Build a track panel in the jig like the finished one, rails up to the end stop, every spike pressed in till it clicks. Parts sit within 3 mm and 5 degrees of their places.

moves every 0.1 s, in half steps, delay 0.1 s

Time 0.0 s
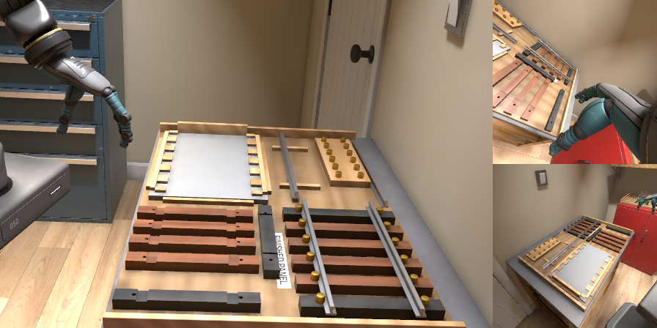C525 R450580440500600500597500477080t513490603i518589604m503590605e376541504

hold
B504499505
B516495517
B531491533
R508504495 B545487548
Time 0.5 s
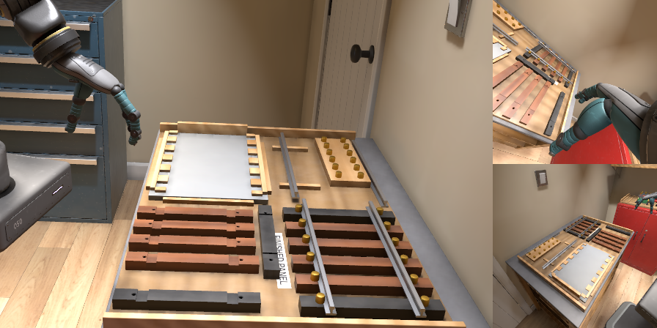C525 R462580442500600500599500483080t513490603i518589604m503590605e382541502

B553485557
B556484560
B553486557
B545488548
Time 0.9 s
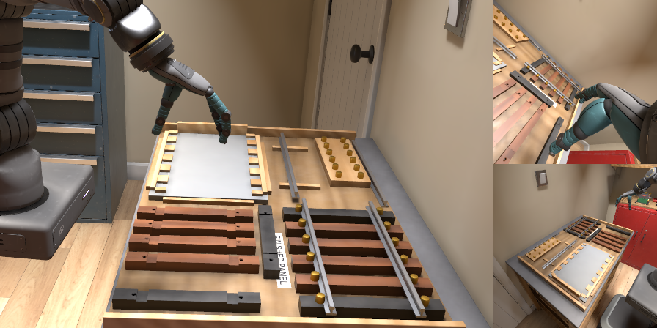C525 R491580449500600500600500498080t513490603i518589604m503590605e405541497

B532491535
B516495518
hold
hold
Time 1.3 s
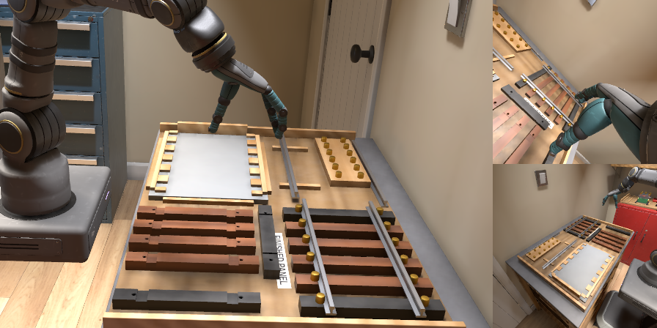C525 R504580454500600500600500505080t513490603i518589604m503590605e415541496

hold
hold
hold
hold
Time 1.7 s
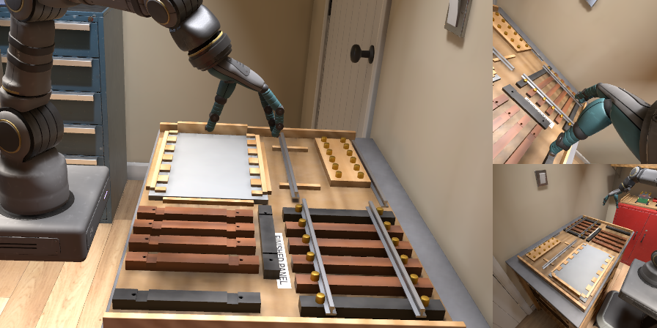C525 R503580454500600500600500505080t513490603i518589604m503590605e414541496

R499498494500506500500t500504501i500497501m500496500
R495498489500516500500t500509501i500491501m500491500
R491498482500528500500t500511501i500489501m500488500
R487500475500538500500t500513500i500488500m500488500
R485502469500544500500t500511500i500490500m500488500
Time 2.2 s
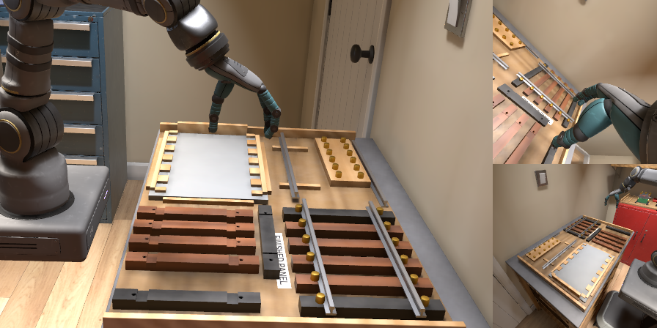C525 R502579452500600500600500492064t513501605i518578606m503578605e413541497

R484506467500548500500t500511500i500489500m500488500
R483512466500548500500t500513500i500489500m500488500
R483518466500548500500t500503500i500496500m500496500
R483524466500550500500t501515498i500493499m500496499
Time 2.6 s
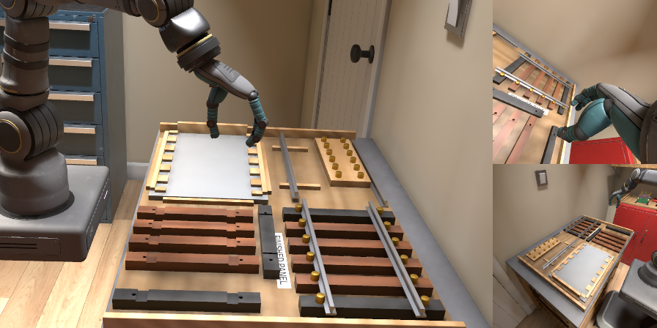C525 R499581447500600500594500466039t513513605i518566606m503565605e410540498

R483530466500550500500t500501500i500497500m500498500
R484538467500550500500t500503500i500496500m500496500
R484542467498550501500t501515497i500488498m500493499
R483548466498550501500t499500500i500499500m500498500
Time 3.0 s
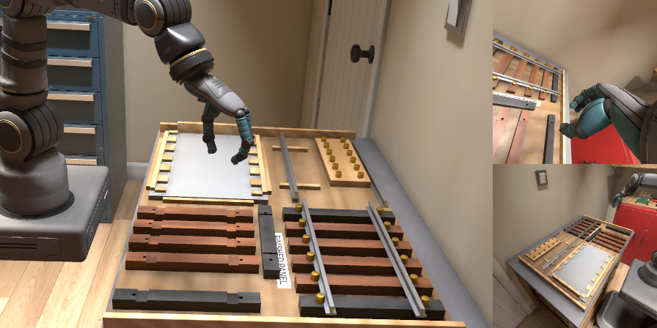C525 R496588441500600500579500439023t513523604i518557605m504560605e409540499

R483554466500550500500t501514497i500491498m500495499
R483560466500550500500t499492501i500505501m500501501
R483566466500550500500
R483572466500550500500
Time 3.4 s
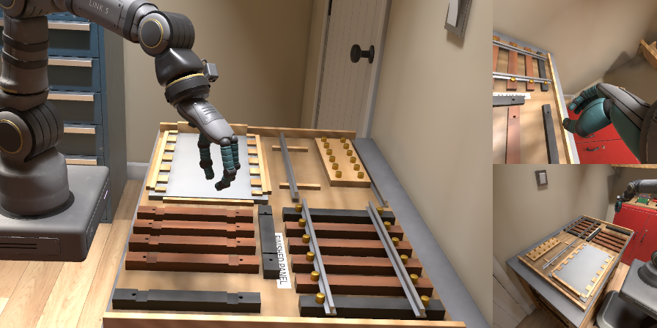C525 R493596436500600500562500421025t513522604i518559605m503560605e411540498

R482578467500550500500
R483582468500550500500m500501500
R484588467498548501500
R484592467498548501500
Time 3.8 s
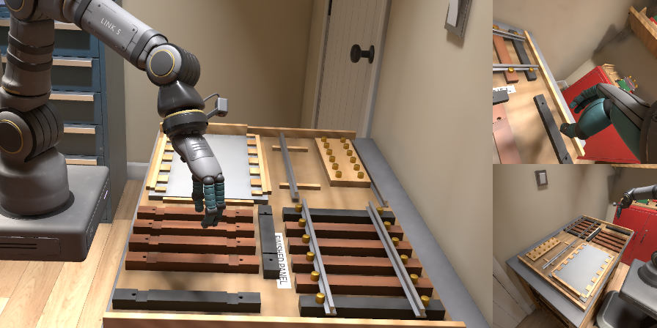C525 R490609431500600501538501408031t512517604i518561605m503561605e416541496

R484594467497548499500
R485590472499544498500
R487580475500536500500
R490562480500528500500
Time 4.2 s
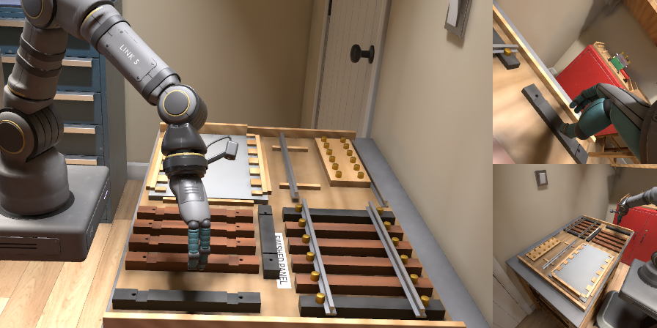C525 R488624426500600500514500401031t512517604i518561605m503561605e424544494

R494544487500520500500
R497524492
hold
hold
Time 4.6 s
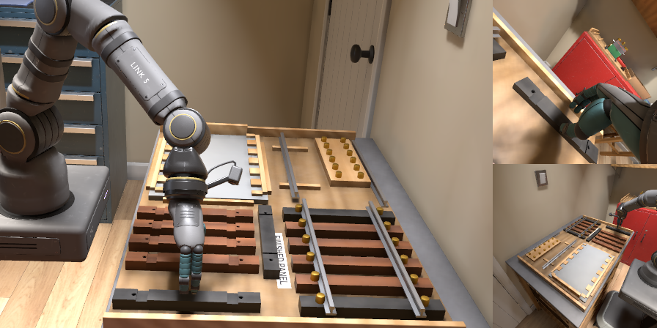C525 R487629424500600500506500400031t512517604i518561605m503561605e428546493

R500500500
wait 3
R499512498
R496526498
R496538498
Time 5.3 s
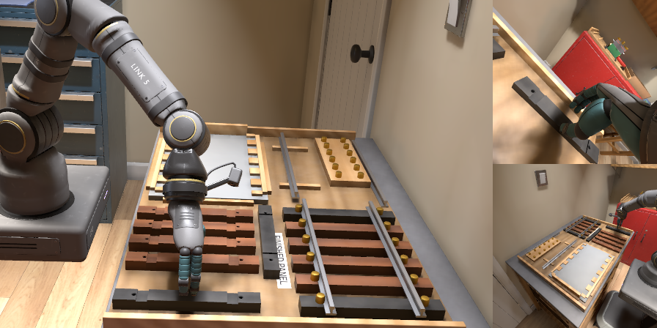C525 R487631424500600500506500400031t512517604i518561605m503561605e429546493

R497542499
R499538498
R499530498
R500518500
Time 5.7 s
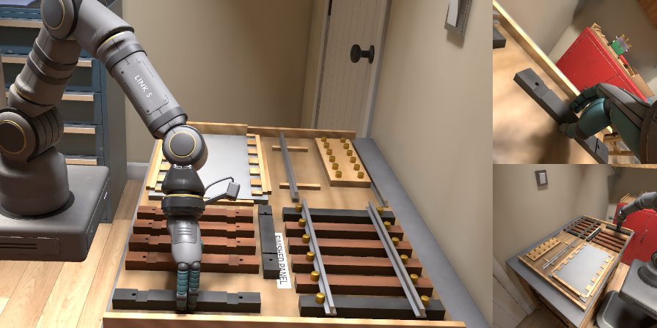C525 R486637424500600500506500400031t512517604i518561605m503561605e431548492

R500508500
hold
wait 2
Rt501509501i500495501m500495501
hold
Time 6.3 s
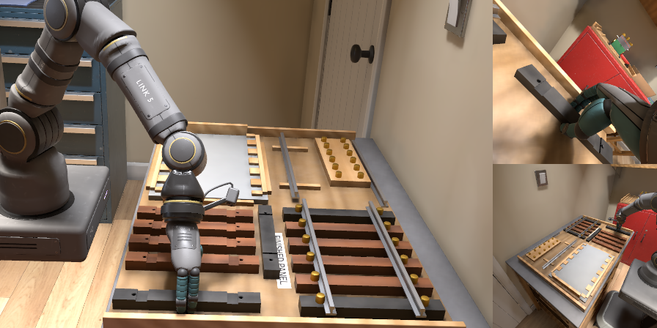C525 R486638424500600500506500400031t512517604i518561605m503561605e432548492

Rt501510500m500494500
Rt502513498i500493499m500493499
Rt502516497i500492499m500493499
Rt502516497
Rt501516497
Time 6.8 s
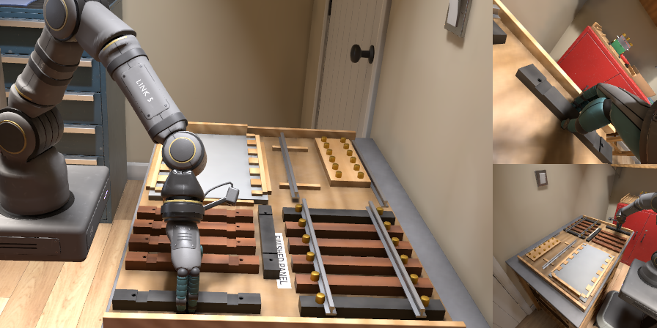C525 R486638424500600500506500400021t513524606i518557607m503557607e432548492

Rt501516496m500493498
Rt500516496
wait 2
R501482502
R500462507
R502436529502500499500
R501424558
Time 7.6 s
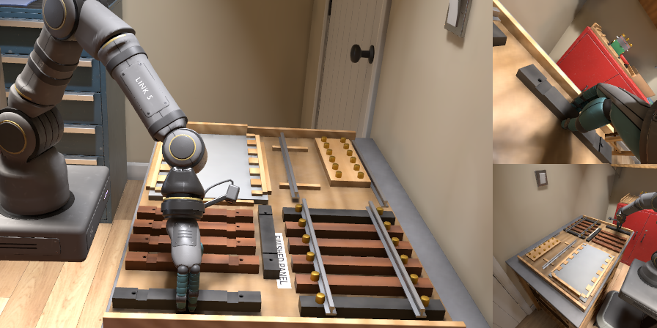C525 R486635424500600500505500400021t513524606i518558607m503557607e429546493

R503432592504500500500
R504450616506500501500
R506472631507500500500
R505486636507500500500
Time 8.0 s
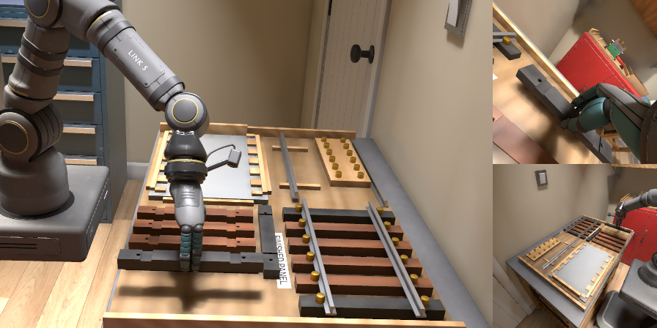C525 R487625439501600502506502400021t513524606i518558607m503557607e420542498

R504496639507500500500
R503498640507500500500
R503500640507500500500
R504500639507500500500
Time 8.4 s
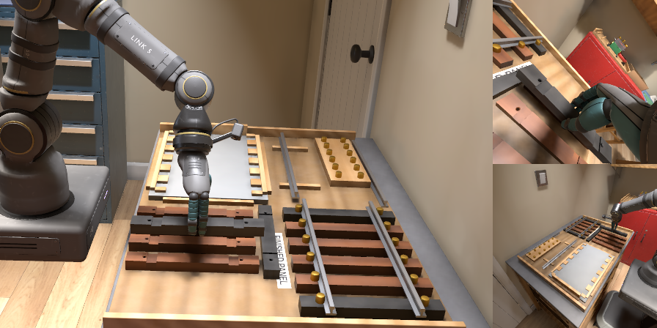C525 R487623461501600506506506400021t513524606i518558607m503557607e414540502

R504500639507500500500
R504500639507498500500
R504500639507498500500
R504502639509498499500
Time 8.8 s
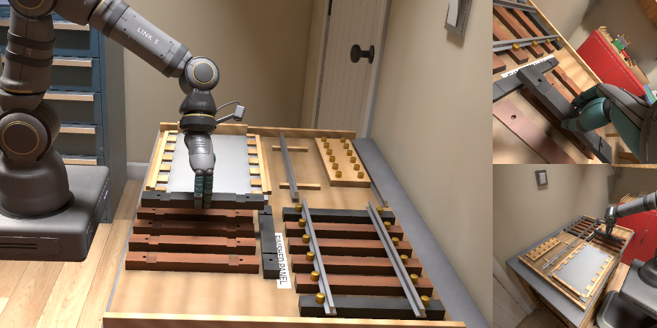C525 R488623484501600509506509401021t513524606i518558607m503557607e413540504

R505504636509500499500
R506508631507500500500
R504518613507500500500
R503526592
